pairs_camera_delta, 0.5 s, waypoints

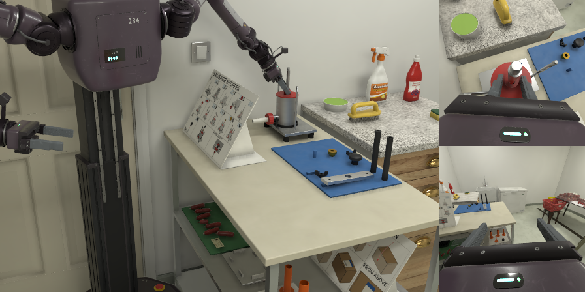R -388 -17 1288, 99 11 10, 7 28 -96, 110. L 285 -236 2181, 60 75 29, -5 39 -92, 37. Base. Camera 821, 0 -92 -39

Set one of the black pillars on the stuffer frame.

R: position x=+0 y=+0 z=+0 rotation rx=+0.1 ry=+0.0 rz=+0.0 | L: position x=-11 y=-15 z=-7 grip=+8 | base forward=+0 left=+0 turn_left=+0.0
